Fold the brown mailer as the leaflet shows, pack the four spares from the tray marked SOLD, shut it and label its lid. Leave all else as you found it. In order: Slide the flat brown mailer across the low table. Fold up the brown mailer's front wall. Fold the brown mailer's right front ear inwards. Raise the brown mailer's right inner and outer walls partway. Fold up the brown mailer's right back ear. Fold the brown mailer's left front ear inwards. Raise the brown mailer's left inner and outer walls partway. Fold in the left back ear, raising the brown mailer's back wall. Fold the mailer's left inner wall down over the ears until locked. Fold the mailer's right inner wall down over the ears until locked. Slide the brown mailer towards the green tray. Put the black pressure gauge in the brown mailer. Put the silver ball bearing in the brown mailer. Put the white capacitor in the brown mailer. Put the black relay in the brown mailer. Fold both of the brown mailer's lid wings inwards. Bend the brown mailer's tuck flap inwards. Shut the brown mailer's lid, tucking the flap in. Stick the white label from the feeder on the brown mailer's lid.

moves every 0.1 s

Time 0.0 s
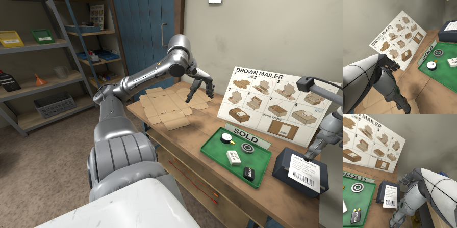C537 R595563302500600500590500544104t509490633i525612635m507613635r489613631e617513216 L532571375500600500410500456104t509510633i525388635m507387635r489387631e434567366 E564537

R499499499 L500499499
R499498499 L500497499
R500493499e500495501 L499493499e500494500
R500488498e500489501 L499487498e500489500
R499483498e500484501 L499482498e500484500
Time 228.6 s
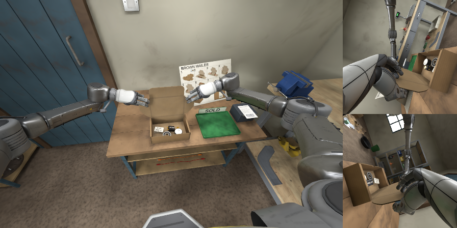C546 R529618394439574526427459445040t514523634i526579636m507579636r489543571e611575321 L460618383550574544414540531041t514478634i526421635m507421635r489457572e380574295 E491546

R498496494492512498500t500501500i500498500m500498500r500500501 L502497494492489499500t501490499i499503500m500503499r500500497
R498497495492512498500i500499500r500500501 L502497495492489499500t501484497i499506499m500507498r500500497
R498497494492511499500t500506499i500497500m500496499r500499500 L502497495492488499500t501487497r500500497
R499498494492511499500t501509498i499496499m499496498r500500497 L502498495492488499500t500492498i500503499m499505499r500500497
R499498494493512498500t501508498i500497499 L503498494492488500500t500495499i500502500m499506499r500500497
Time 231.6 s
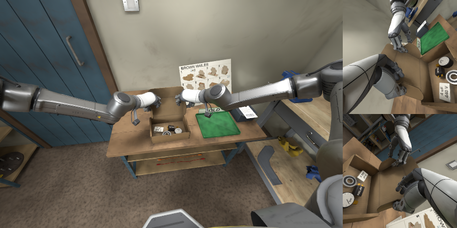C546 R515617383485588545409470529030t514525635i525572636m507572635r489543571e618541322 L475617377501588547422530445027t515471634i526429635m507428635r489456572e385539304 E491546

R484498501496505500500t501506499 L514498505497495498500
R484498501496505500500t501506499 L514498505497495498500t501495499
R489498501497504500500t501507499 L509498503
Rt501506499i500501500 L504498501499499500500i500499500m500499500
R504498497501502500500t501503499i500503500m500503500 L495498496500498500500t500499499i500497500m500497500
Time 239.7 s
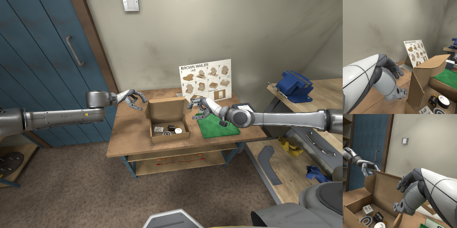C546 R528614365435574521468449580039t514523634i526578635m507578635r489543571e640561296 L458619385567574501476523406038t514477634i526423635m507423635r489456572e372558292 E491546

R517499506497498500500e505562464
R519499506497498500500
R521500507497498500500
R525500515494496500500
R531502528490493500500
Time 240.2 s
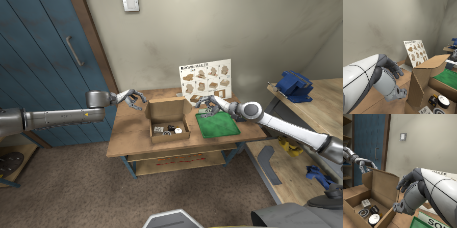C546 R540615370435576511463457582039t514523634i526578635m507578635r489543571e640586281 L458618385567574501476523406038t514477634i526423635m507423635r489456572e372558292 E491546

R524503541488491500500
R509503550487490500500t500501500e468507551
R493503549488491499500t500503500i500499500e461501558
R481504544490493498500t500501500i500500501e458497556
R466503528494496498500i500500501
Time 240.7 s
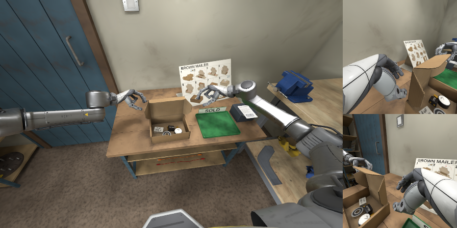C546 R543617393436574482448475582037t514525634i526578635m507578635r489543571e622590304 L458619385567574501476523406038t514477634i526423635m507423635r489456572e372558292 E491546

R455503511i500499500m500499500
R466501501i500499499
R486500498
hold
hold
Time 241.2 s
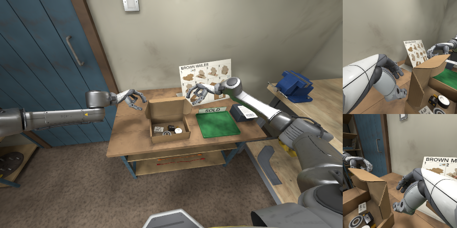C546 R529618396437575480447478582037t514524634i526577635m507578635r489543571e615590311 L458618385567574501476523406038t514477634i526423635m507423635r489456572e372558292 E491546

R495499496 L505499496
R489499492 L509499493500499500500
R487499491 L511499492
R487499490 L511499492501499500500
R489499487 L511500491
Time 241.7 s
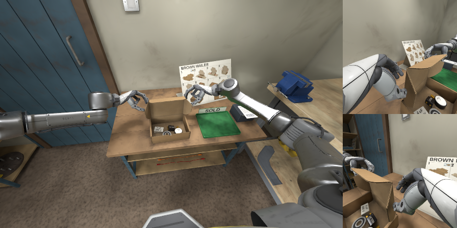C546 R524618393437575480447477582037t514524634i526577635m507577635r489543571e616590311 L463618382567575502477523405038t514477634i526423635m507423635r489456572e371561291 E491546

R490501484501500501500 L511501490
R491501484 L510502490501500500500
R491501488501500501500t500501500i500499500 L509501493i500502500m500501500
R490498500501501501500t500503500 L507499503501499499500i500501500m500501500
R490496508501501501500t501508499i500497500m500497500r500500498 L505495511502499499500t500495500i500503500m500502500r500500498
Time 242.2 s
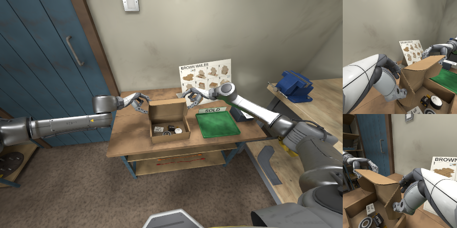C546 R519619388436574482448475582037t514524634i526577635m507577635r489543571e617591309 L468619380567574504478525406038t514477634i526424635m507423635r489456572e372567290 E491546

R495499499504498503500t501511498i499496499m500496499r500500497 L504499500505502499500t500493499m500502499r500500497
R500503484507495505500t501511498i499496499m500496499r500500497 L504504484508505498500t500493499i499503499m500503499r500500497
R503506475507495505500t500510498i499495499m500497499r500500497 L503507475508505497500t500494499i499503499m500503499r500500497
R503509474506495504500t500509498i500495499m500498499r500500497 L503509475507504497500t500493499i499504499m500503500r500500497
R503513477506496504500t500508498i500494499m500498499r500500497e498526477 L503513477507503497500t500493499r500500497
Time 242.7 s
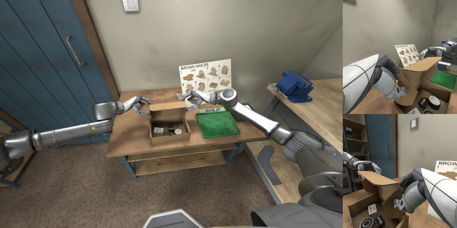C546 R519621382432571485445464575025t516533633i525576635m506572634r489544567e618599302 L470621374569571508473536411029t515472633i525426635m507427634r489456567e370579283 E491546

R504516479506498504500t500509498i500491499m500496500r500500497 L502516478507502497500t500494499r500500497
R504518480506500505500t499506499r500501497 L502517478508501497500t500497500i500504500m500501500r500499497
R504517481506501505500t499503499i499494499r500501497 L501517481508500497500t499498500i500505500m500501500
R502511488504500503500t498499501i499497500m500501501 L500511488505499498500t499498500m500502500r500499499
R500505495t498498501r500501498 L500504495t499497499r500499499
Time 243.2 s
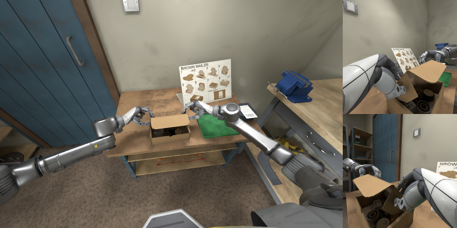C546 R521629373426567492448452570020t516535633i525572635m507570634r489545562e617612289 L471629365572567516474549417024t515469634i525429635m507429634r489455563e372598270 E491546

R500502498500500500500t498498500r500501500 Lt500498500r500499500
Rt498499500m500499500r500500502 Lt500499500r500500501
Rt498498500i500499500m500499500r500500503 Li500501500r500501503
R499500499t499499501m500500501r500499504 Lt500499500m500499501r500501503
Rt499498501r500499503 L499499499t499500500
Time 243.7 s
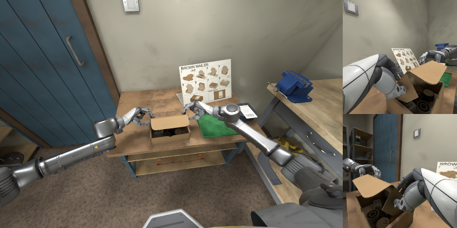C546 R522629373426567492448451570023t516532633i525572635m507571635r489545565e617612288 L471629365573567516474549417024t515470634i525429635m507430635r489456565e372599269 E491546

Rm500501500r500499503 L494494500i500501500m500500499r500500499
Rt499499500r500500503 L490488501499500501500i500501500m500501499r500499498
Rt499499500r500500502 L492480499497497506500i500499500m500500499
Rt499499500r500500502 L495474497494494512500t499504500i500495500m500496501r500500502e484449519
Ri501500500 L500473494492493514500t499507500i500491500m500492501r500501505e487438526
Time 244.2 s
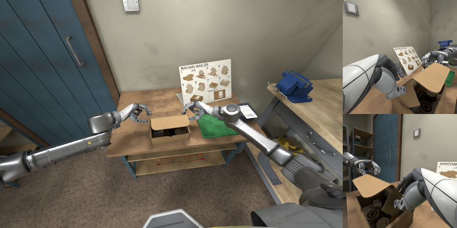C546 R522629373426567492448452570024t515531634i525572635m507572635r489544569e617612288 L467622364565574516474542413026t515471634i525429635m507429634r489455565e366586273 E491546

L505475493492492515500t498510500i500489500m500489501r500501505e494436529
L509480492492492515500t498511500i500489500m500488501r500501504e503440531
Ri499499500 L512483492492493515500t498512500i500489500m500488500e510446531
L515486491492493515500i500491500m500491500e519454533
L517487491492493516500i500495500r500500501
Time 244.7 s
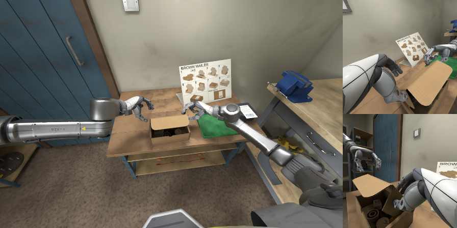C546 R521629373426567492448452570025t515531634i526572636m507572635r489544569e617612288 L472612360541591511479521405059t512487634i525412636m507412635r489456571e369556289 E491546

L520490492492493516500
L524493494492493515500
L532499498493493515500
L540505501493493515500e564477543
Rr500500501 L544508503492493515500e572480540
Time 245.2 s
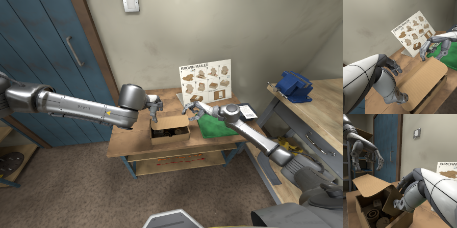C546 R521629373426567492448452570025t515531634i525572636m507572635r489544569e617612288 L486612359513599501490502401062t512488634i525410635m507410635r489456571e392541310 E491546

L541509504493494514500
L526506502496496509500
hold
hold
hold
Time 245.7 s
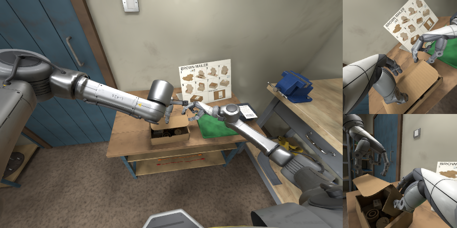C546 R521630373426567492448452570026t515530634i525573636m507572635r489544570e616612288 L496615359499600494496494400062t512488634i525410635m507410635r489456571e411537318 E491546

hold
hold
L499504499t500499500i500501500m500501500
L498509498
L497511498
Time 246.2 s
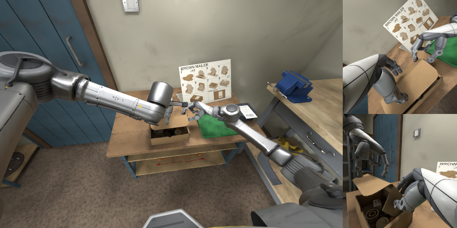C546 R521630373426567492448452570026t515530634i525573636m507572635r489544570e617613288 L496617359500600494496494400061t512488634i525411635m507410635r489456571e410539318 E491546

L497510499502501500500t500499500i500501500m500501500
L498508498507501500500
L499506496511500499500
L500505496513500499500
R500498499 L499506496513500499500t500498500i500502500m500502500e500515500
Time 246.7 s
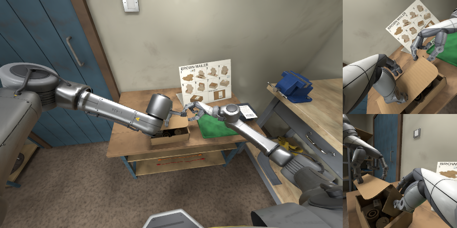C546 R521630373426567492448452570026t515530634i525573636m507572635r489544570e617613288 L496621359500600508495508400060t512487634i525411635m507411635r489456571e409546318 E491546

R503494502t500499500i500501500m500502500 L499505497513500499500t500498500i500501500m500501500
R509489504t499495500i500505500m500506500 L500505497514500499500t500493500i500504500m500504500r500500498
R518485505t499492500i500508500m500508500r500499501 L500505497514500499500t501487499i500506500m500506499r500500497
R527484505501501500500t500501500i500499500m500499500 L499506497514500499500t501489499r500500497
R535491499504506498500t501503500r500500501 L499507497515500499500t501488498i500506499m500506499r500500497e503520499
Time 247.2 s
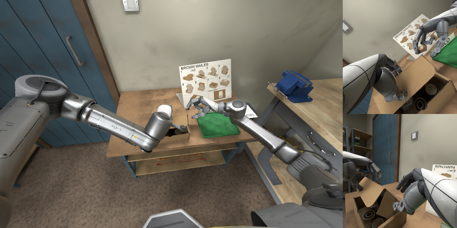C546 R529624375426567493448451570037t514524634i525578636m507578635r489543571e621608288 L496623359501594533496533406046t514479634i526416636m507417635r489456569e410555318 E491546

R541501491508511497500 L500508496515500499500t500497499i500503499m500501500r500500497e505521499
R543505487510513496500 L500509495515500499500t500497500i500505500m500503500r500500497e507521499
R543505487510514496500 L500510495515500499500t499498500r500500497
R543506488510514496500e507511455 L499510497514500499500t499499500r500499498
R543507488510514496500 L499510497514500499500t499500500i500502500m500500501
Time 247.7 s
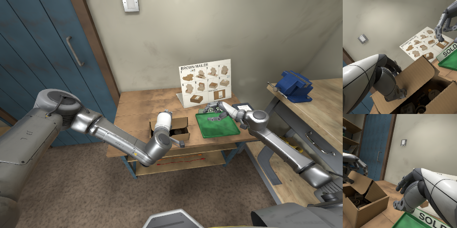C546 R553626372433571522462442572028t515528634i525573636m507573635r489544572e630610266 L496627359503582557496557418040t514476633i526419636m507421634r489456564e413566317 E491546

R542507488510514496500 L500513495512500499500i500499500m500499500r500500501
R542506488510514496500 L500516494509500500500t500499500i500500499m500501500e510519498
R543506488510514496500 L500513495501500500500i500501500e506509499
R543507489510514496500 L500508497493500500500t500501501i500501500m500499501r500501507e499499500
R541507489510513496500 L500505497489500501500t500496500i499503500m500501500r500500505e496493501
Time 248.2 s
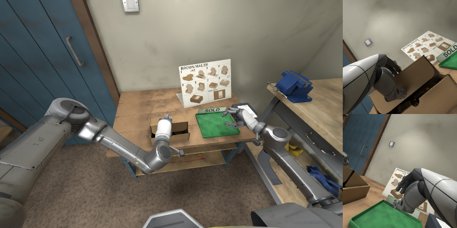C546 R578629367448568551476431568028t515528634i525573636m507573635r489544572e626619242 L496633357503577563497563423042t514478634i526418635m507421635r489456566e415572316 E491546

R541508489510514496500 L499504498488500501500t500493500m500502500r500500502
R542508490511514496500 L499503498489500501500t501492499i500504500r500499497
R541508492510514496500 L499503498489500501500t500495499i500502500r500500498
R541509496509514496500 L499502497488500500500t500500499i500501500m500501500r500500501
R541510501509512496500 L499501496488500500500t500503500i500499500m500499500e496487502
